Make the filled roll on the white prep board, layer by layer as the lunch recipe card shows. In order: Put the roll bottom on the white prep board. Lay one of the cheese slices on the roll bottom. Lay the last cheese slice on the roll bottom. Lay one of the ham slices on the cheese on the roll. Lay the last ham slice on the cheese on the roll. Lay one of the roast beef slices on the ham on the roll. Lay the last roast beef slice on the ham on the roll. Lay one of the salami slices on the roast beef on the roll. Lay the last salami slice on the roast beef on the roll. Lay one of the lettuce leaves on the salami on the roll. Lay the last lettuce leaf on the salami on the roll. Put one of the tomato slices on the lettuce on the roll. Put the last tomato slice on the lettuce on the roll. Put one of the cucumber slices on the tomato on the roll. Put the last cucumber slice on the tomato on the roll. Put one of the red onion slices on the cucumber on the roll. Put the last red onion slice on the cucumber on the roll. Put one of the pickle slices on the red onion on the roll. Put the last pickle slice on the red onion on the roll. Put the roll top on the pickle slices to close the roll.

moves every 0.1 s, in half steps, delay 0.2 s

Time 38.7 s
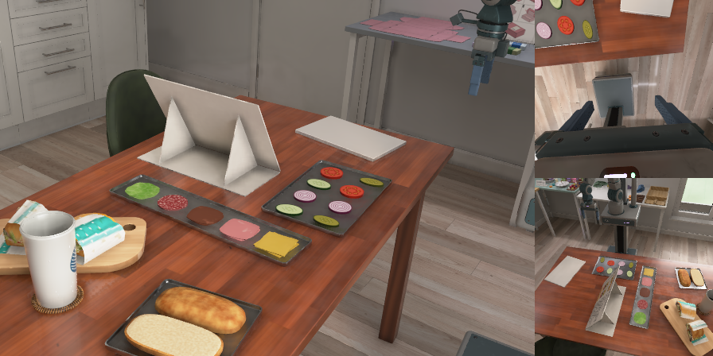C527 R637613604500600500550500586110e673496550

hold
B502500503
B509500512
B518500525
B528501538
B536502549
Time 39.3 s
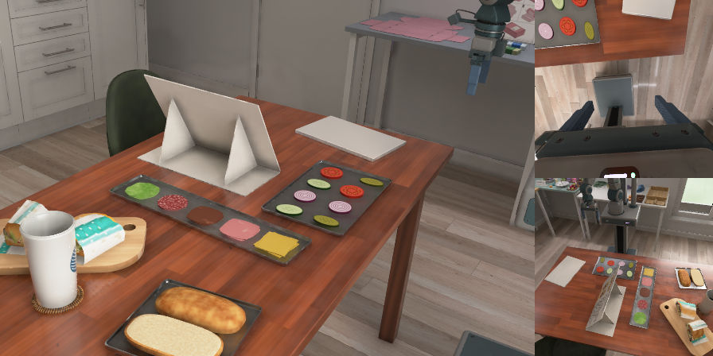C527 R633613604500600500549500587110e671496551

R497500499 B543502559
B548503565
R497500499 B553504571
B557504576
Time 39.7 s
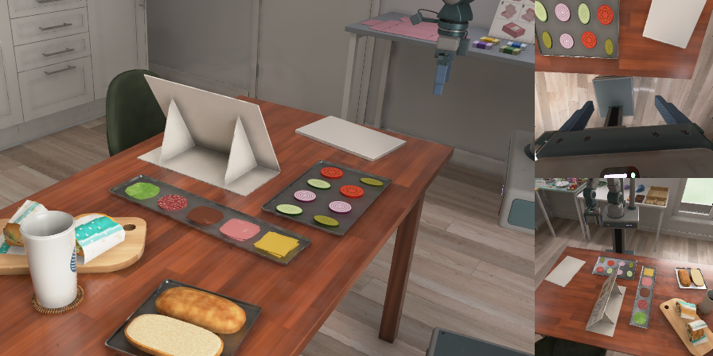C527 R608613601500600500535500594110e656496554

B559504578
B559504579
B558504578
B556504574
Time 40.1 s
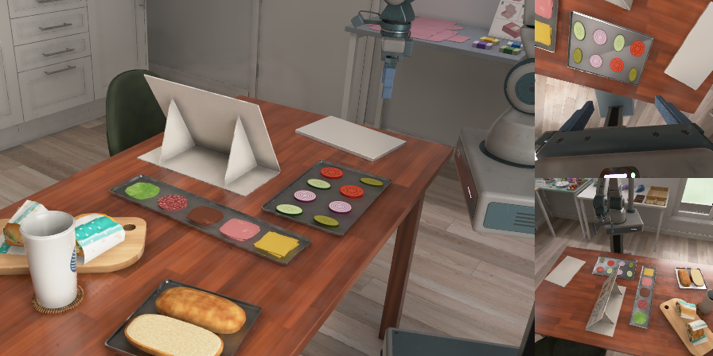C527 R572613590500600500513500599110e630496554

B552504568
B546503561
B539502551
B531502541
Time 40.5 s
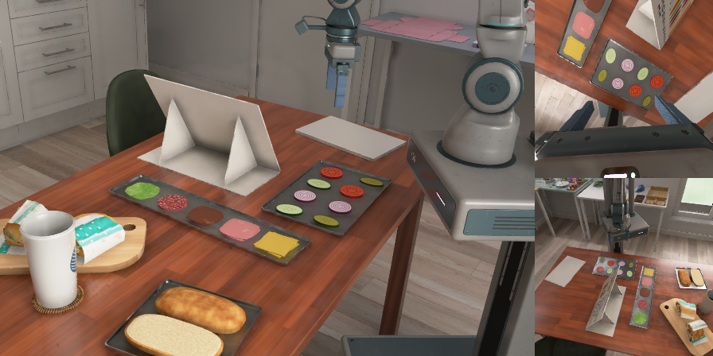C527 R541613571500600500491500600110e605496549

B523501531
B514501518
R501500502
hold
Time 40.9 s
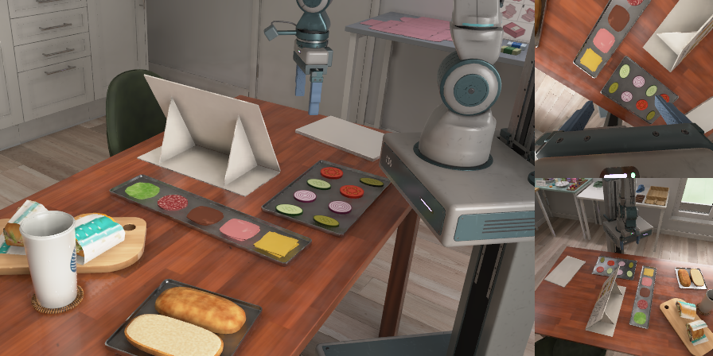C527 R526613559500600501480500598110e590496543

hold
hold
R498498499 B500500500
R499482498
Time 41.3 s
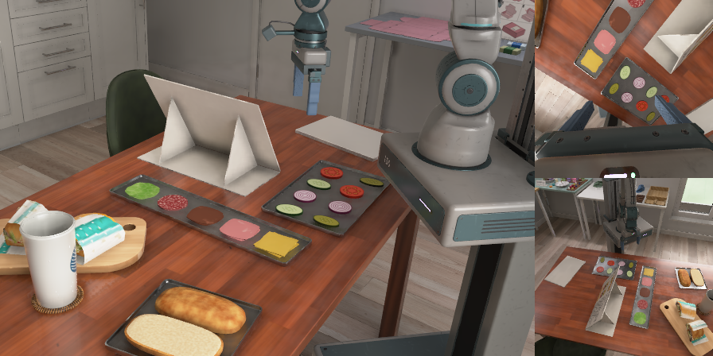C527 R526613559500600500480500598110e589496543

R495470488
R482484458
R468510427500502500500
R458530410500508500500
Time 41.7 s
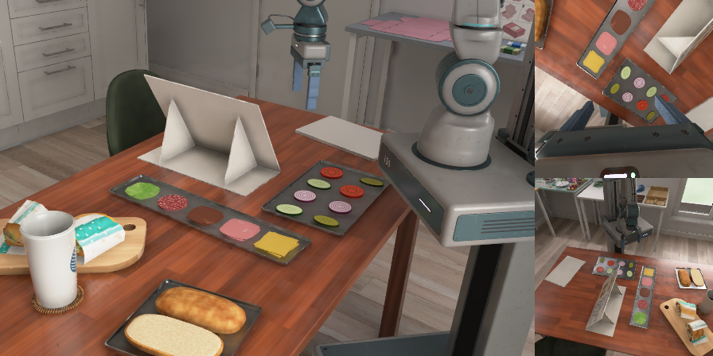C527 R525610558500600500480500598110e591495542

R457536406500512500494
R459538406498514499500
R456540408498516499496
R458540408500516500500
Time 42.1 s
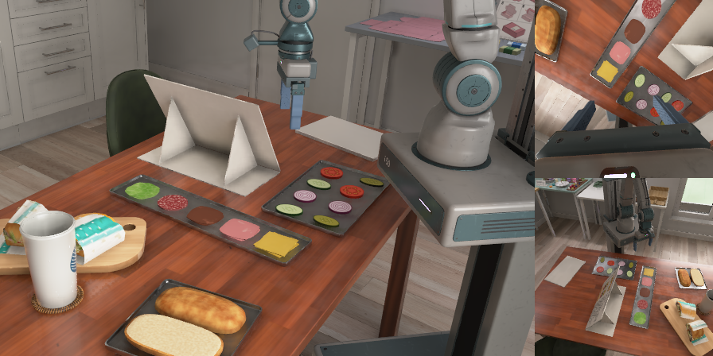C527 R516615538500600501486499599104e582497540

R459540406500516500496
R459540406498516501500
R458542408498516501496
R458544410500516500500
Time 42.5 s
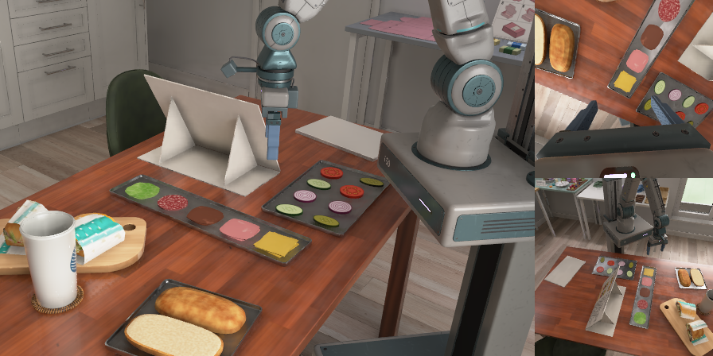C527 R507624519501600501498499600096e568502534

R458544408500516500496
R458544408499514502500
R458544410499514502500
R458546410498516501500
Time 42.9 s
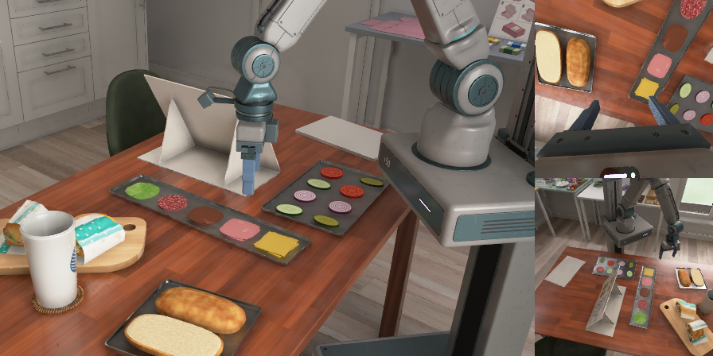C527 R497633499501600501510499600088e555510524

R460546411498516499500
R460546411500516500500
R460548411499516502500
R457548412499516502500
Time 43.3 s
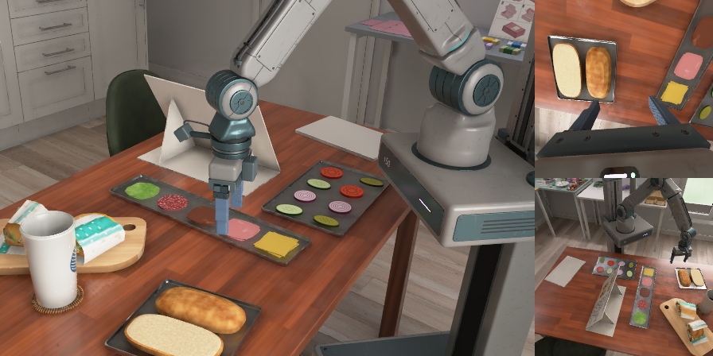C527 R489641482501600500520500598088e545521511

R459548413500516500500
R459550413498514499500
R459550413498514501500
R460548417
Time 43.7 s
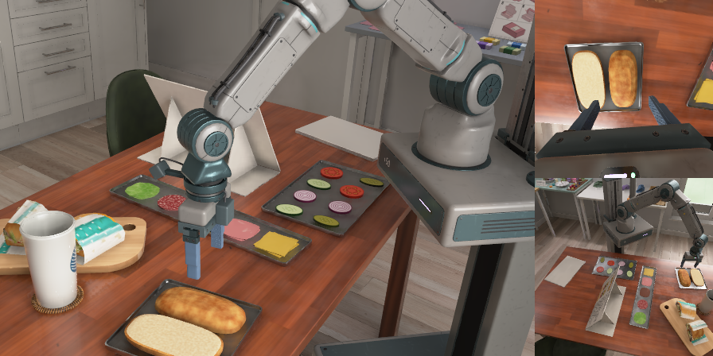C527 R480653461501600501532499595088e538536497

R464544424
R476540450
R488532476
R494518492
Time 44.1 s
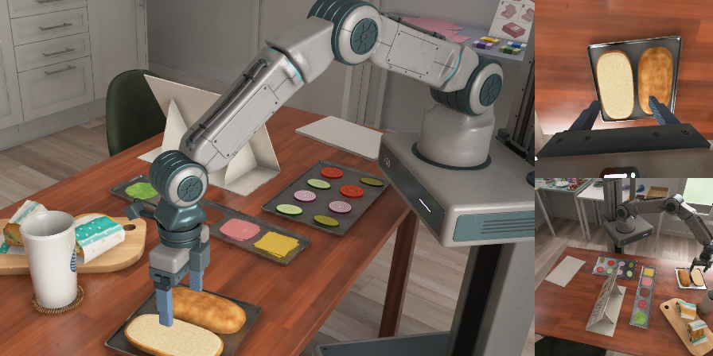C527 R472662445501600500537500593088e533555487

R497508497
hold
hold
R500500500500502500500
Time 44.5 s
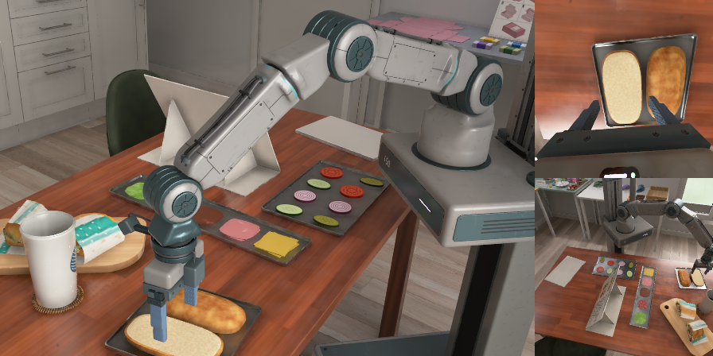C527 R470667442500600500537500593088e531562485

hold
hold
R498518501
R493538502
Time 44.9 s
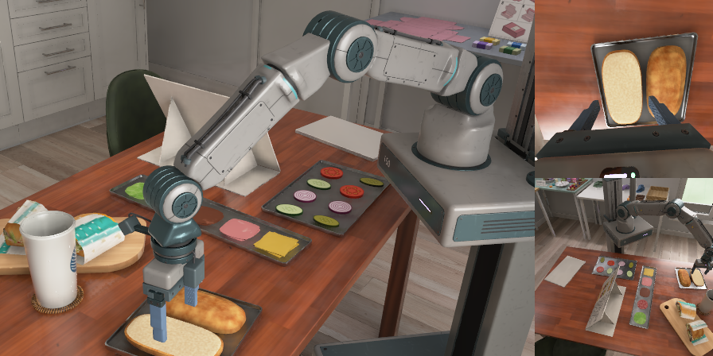C527 R470667442500600500538500593088e531562485

R491546502
R494540500
R496526499
R500516500500500500495
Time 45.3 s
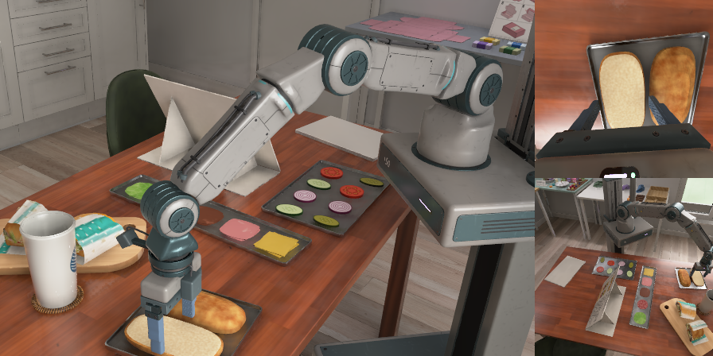C527 R469673442500600500538500593088e530567484

R501506502
R502504507
R501506504
R501510502
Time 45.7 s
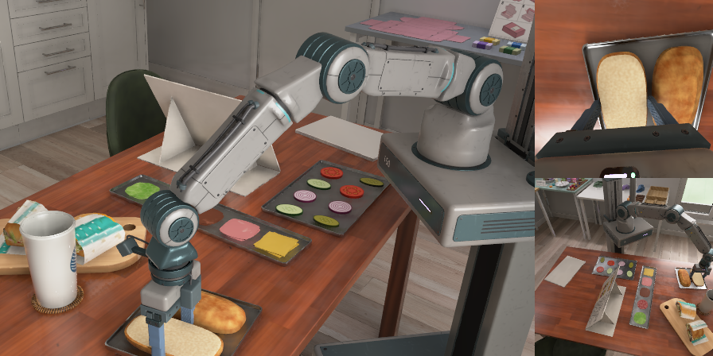C527 R469677442500600500538500593083e529570484

R500512500
R500510500
R499508502
R500506500
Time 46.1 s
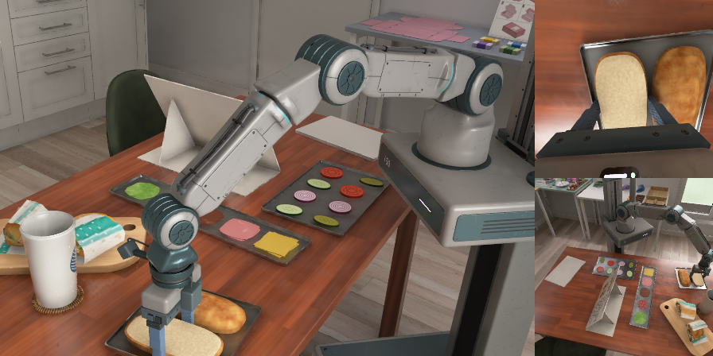C527 R469679443500600500538500593083e529571484

R500504500
hold
hold
R500502500500500500485
hold
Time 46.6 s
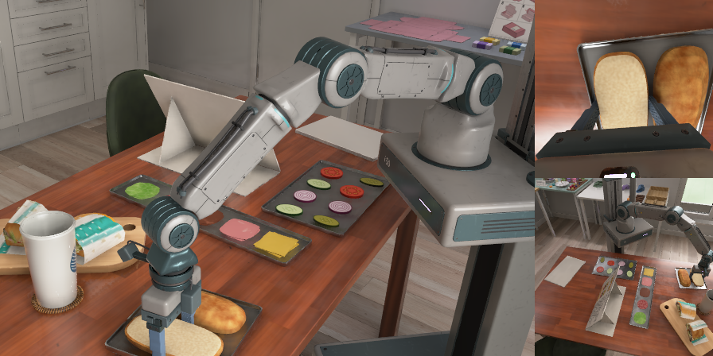C527 R469680443500600500538500593083e529572484

hold
hold
R500498500
R500490500
R500478500
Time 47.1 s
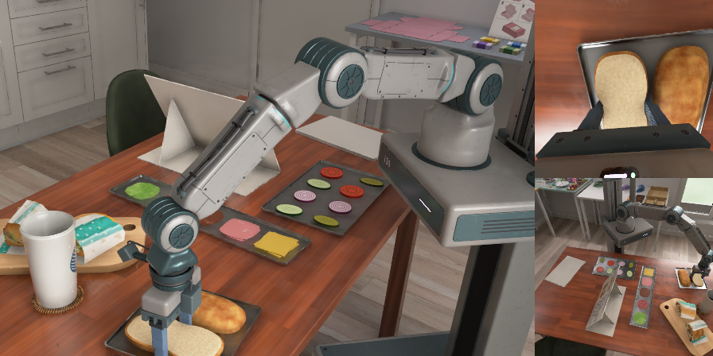C527 R469680443500600500538500593068e529572484

R500466500
R500456500
R500450500
R500460500
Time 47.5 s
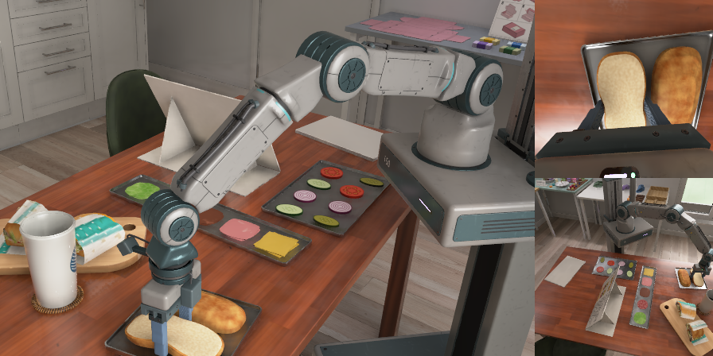C527 R469676443500600500538500593068e529569484

R500480500
hold
hold
R501480504
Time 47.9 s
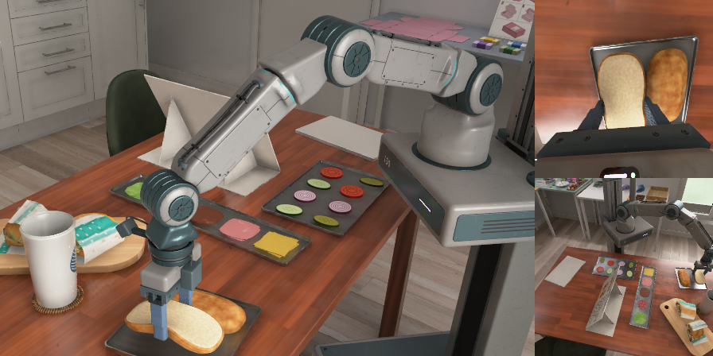C527 R469668443500600500538500593068e531564485

R505462512
R518460542
R532474575
R540484598
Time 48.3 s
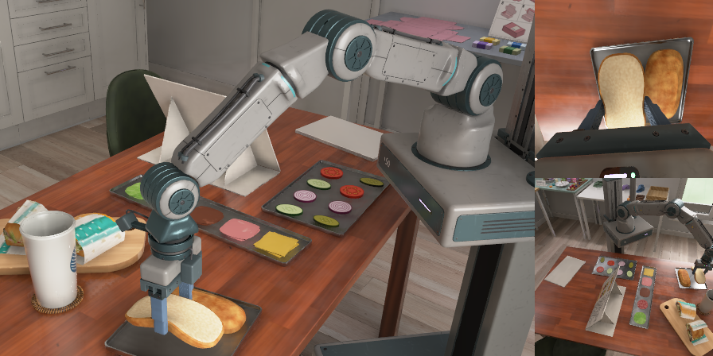C527 R469665444500600500538500593068e531560486

R546490605
R550494608500502500500
R549494610500504500500
R547494610500506500500
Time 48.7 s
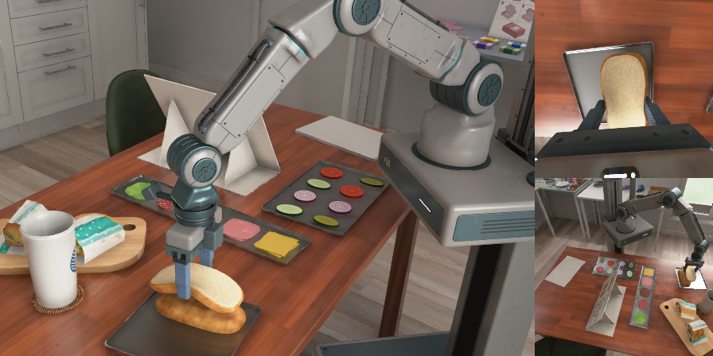C527 R478661462500600500538500593068e534543495

R547496610502506499500
R547498610502506499500
R547498610500506500500
R547498610500506500500
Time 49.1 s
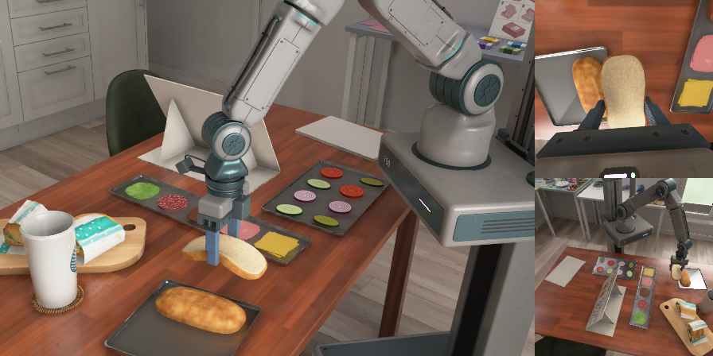C527 R488660486500600500541500591068e537531506

R548500608501506498500
R548502608501506498500
R547502610500506500500
R547502610502506501500
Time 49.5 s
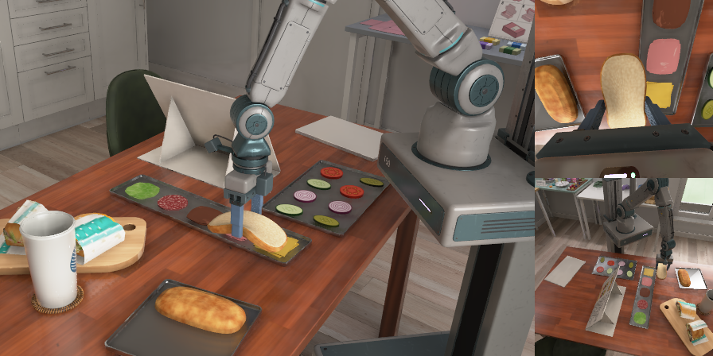C527 R499660509500600500545500589068e538524519

R547504610
R548504608501504498500
R549504610500506500500
R547504610500506500500
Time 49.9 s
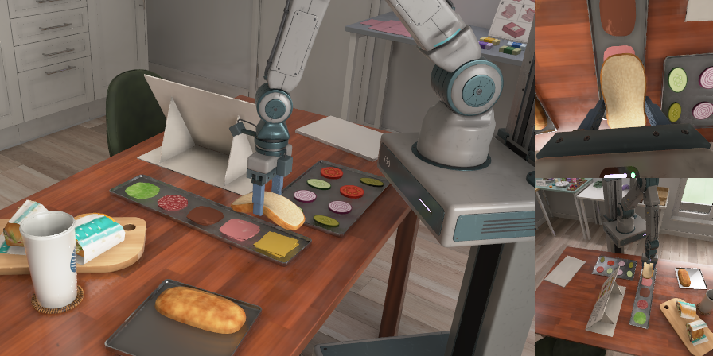C527 R508661529500600500548500588068e540520534

R548504608500506500500
R548506608500506500500
R547506610502506501500
R547506610502506499500
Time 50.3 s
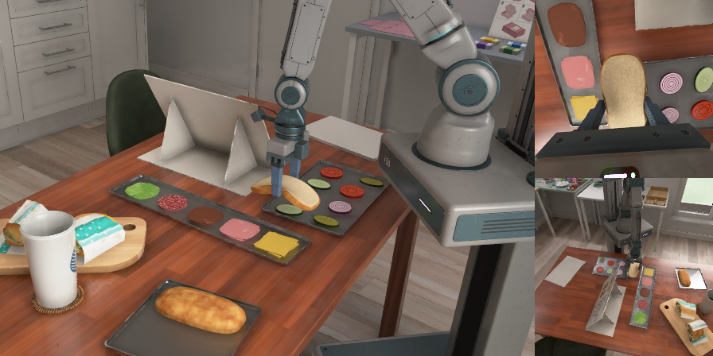C527 R519662555500600499552501586068e542518552

R547506610501506498500
R547506610500506500500
R547508610500506500500
R546508607500506500500
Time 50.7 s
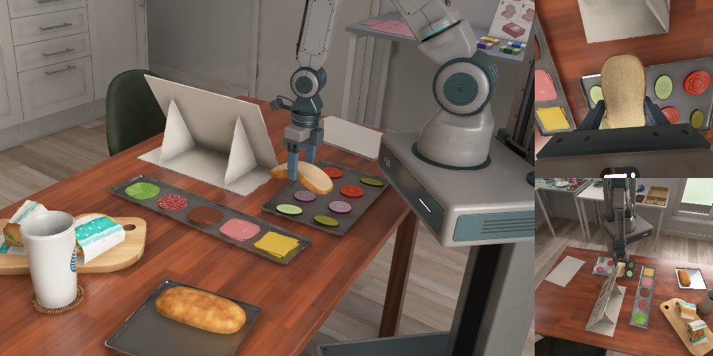C527 R530663578500600500555500583068e548519570

R546508607
R547508610502506501500
R548508608502506501500e560518572
R548508608500506500500e563520568
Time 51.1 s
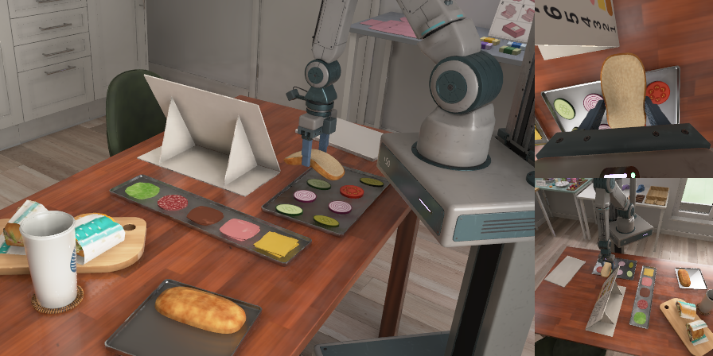C527 R540665601500600499558501581068e558522588

R547508610500506500500e562524562
R546510607500506500500
R548510608502506501500
R547510610502506501500
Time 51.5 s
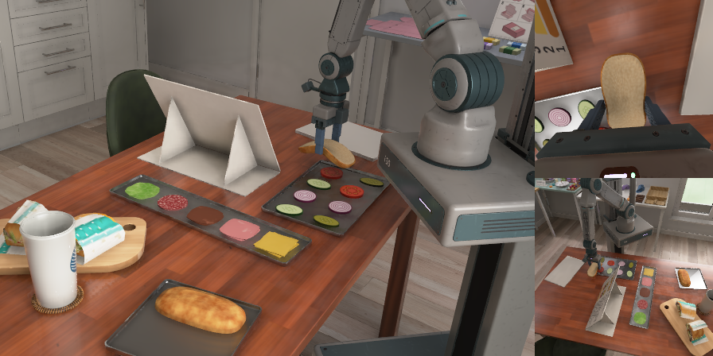C527 R550667625500600499562500578068e571526603

R547510610
R548510608500504500500
R546510607
R544510601
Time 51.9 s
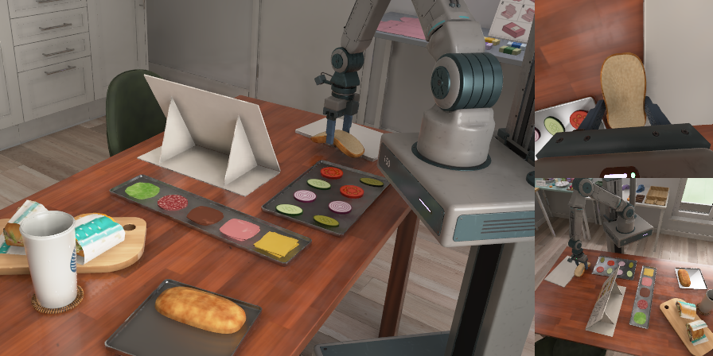C527 R561669648500600500565500576068e583533613

R540512589
R527522561
R513528530
R502522509
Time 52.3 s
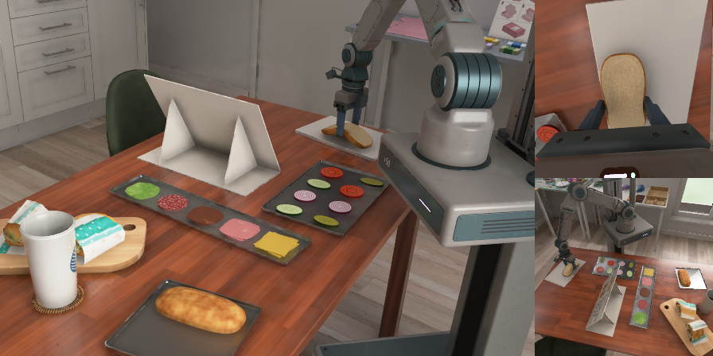C527 R571671669500600499566501575068e593543622

R499512502502500501524
hold
hold
hold
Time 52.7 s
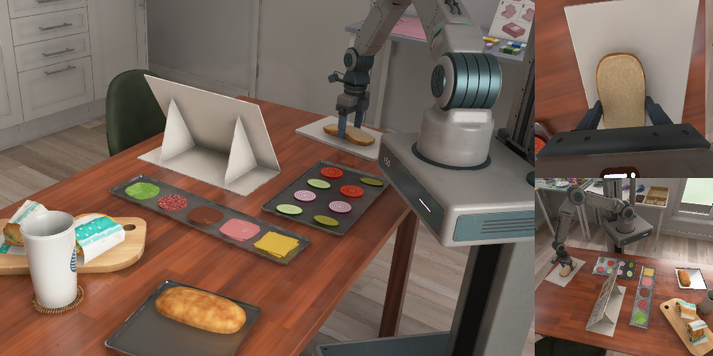C527 R572676673500600500566500575089e594548625

hold
hold
R501482498
R498462493
R485452469
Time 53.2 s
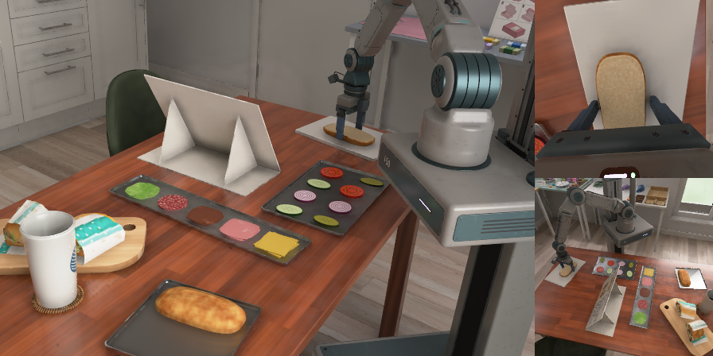C527 R572676673500600500566500575092e594548625

R473458437
R462472416500498500500
R459486404500498500490
R458494400498498499500
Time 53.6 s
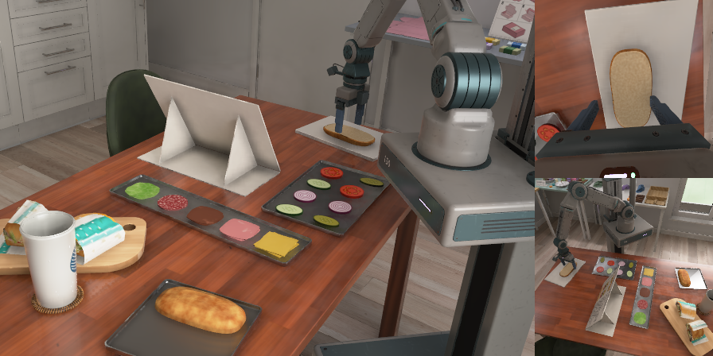C527 R569668667500600500566500575092e592539619

R458496400499496498491
R458496400
R456498399500496500491
R456498399
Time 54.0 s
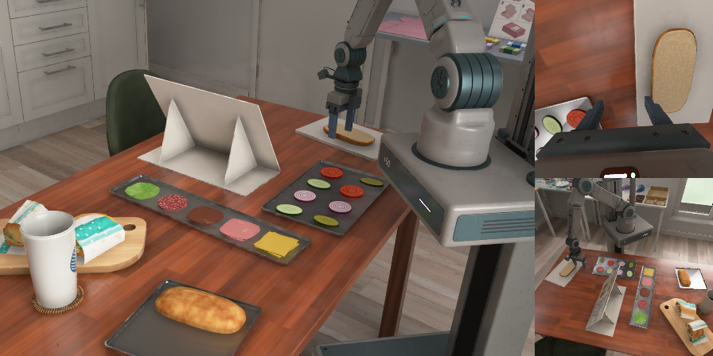C527 R560665646500600500564500577073e583530611

R456498399498496499491
R458500400
R458500400500496500491
R458502400
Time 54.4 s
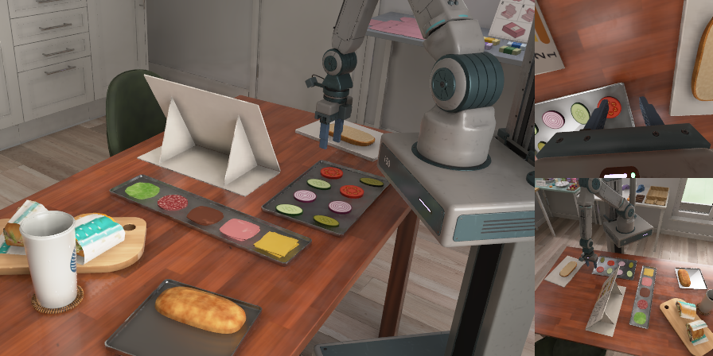C527 R551665625500600500562500578055e571525601

R456502399500496500492
R456502399
R458504400498496499496
R458506400
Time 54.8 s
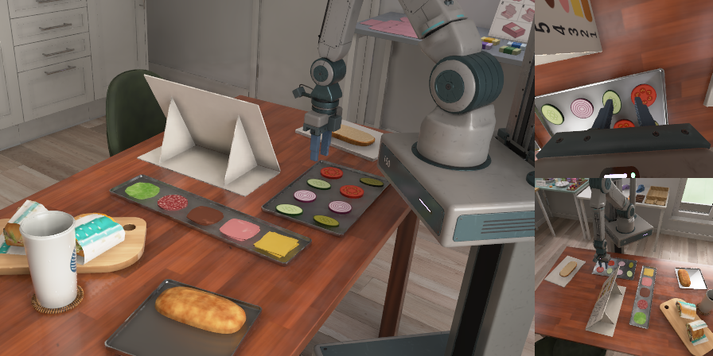C527 R543665606500600500561500579038e559522589

R458506402500496500500
R458506400
R458506400500498500500
R458506400498496499500
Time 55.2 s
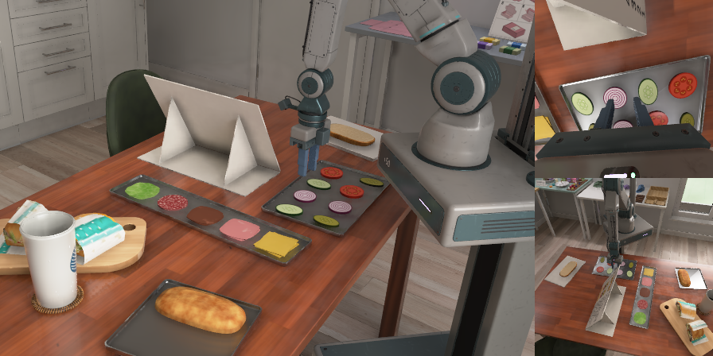C527 R532666582500600500558500581034e547522574

R456508401
R456508401500496500500
R458508400
R458510400500496500500
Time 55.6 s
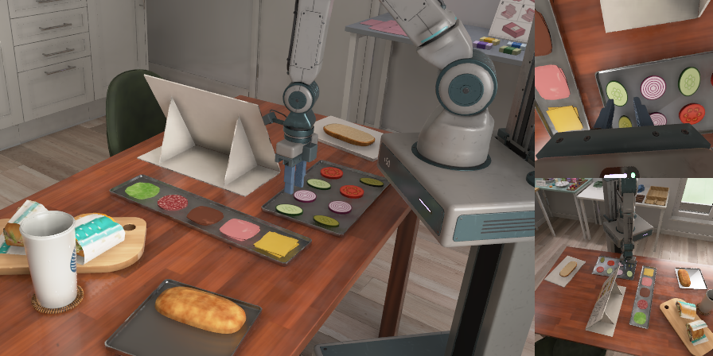C527 R523668561500600500557500582034e538523557

R458510402
R459508406
R465510414
R474516441
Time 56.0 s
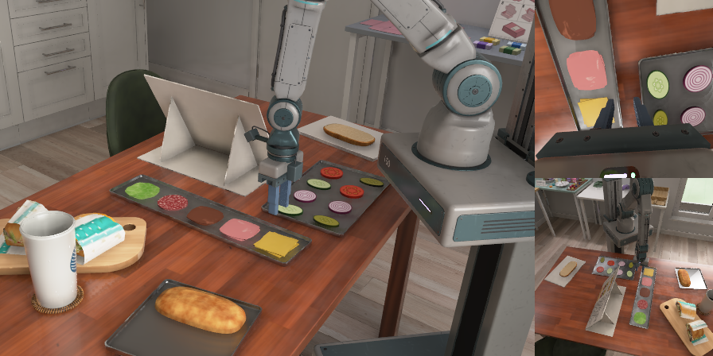C527 R513670540500600500555499584034e533526538

R485520469
R494516490
R497508495
hold
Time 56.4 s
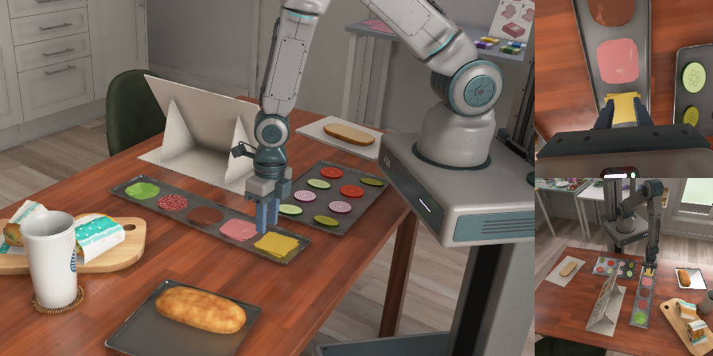C527 R508673527501600500555499584034e531530527

hold
hold
R505510495500496500500
R509518490500494500500
R508518492
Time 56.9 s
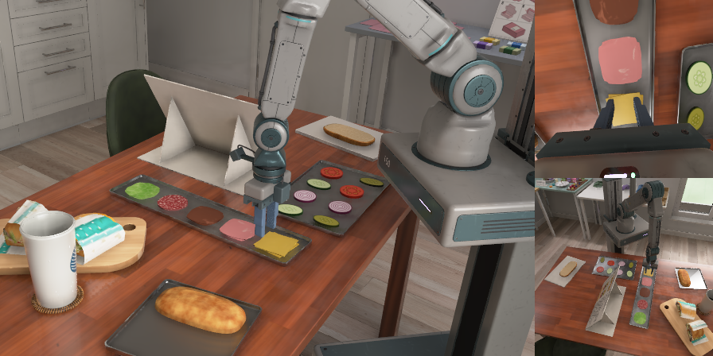C527 R507674526500600500555500584034e530531527

R502512499
hold
R500504500
hold
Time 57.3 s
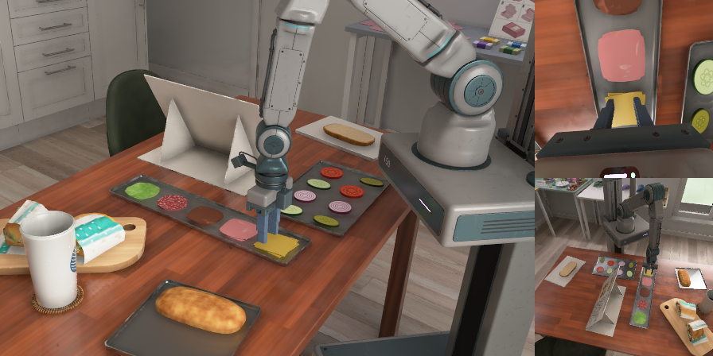C527 R509678525500600500552500585034e529534526

hold
hold
R500502500
R500504500
hold
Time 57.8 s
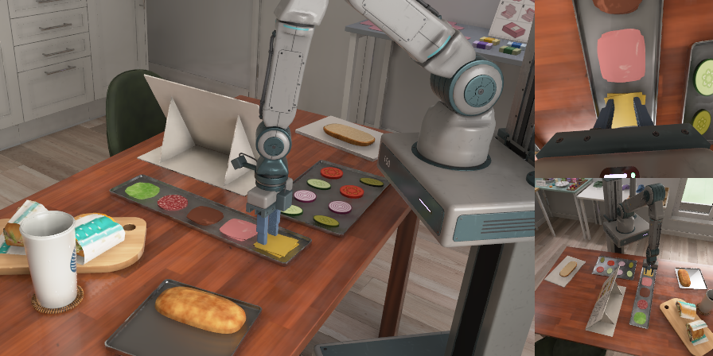C527 R509678525500600500552500585034e528534526

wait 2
R500502500
R500504500
R500504500
hold
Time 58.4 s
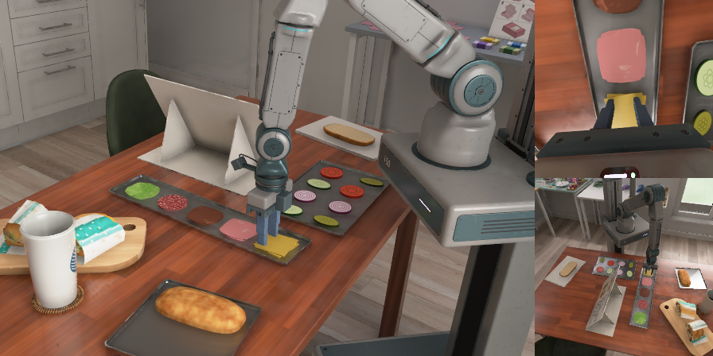C527 R509679525500600500552500585034e528535526

hold
R500502500
R500504500
hold
hold
R500504500
hold
R500506500
hold
hold
R500504500
hold
hold
hold
R500506500
hold
hold
hold
hold
R500504500
hold
hold
hold
R500506500
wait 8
R500506500500498500495
hold
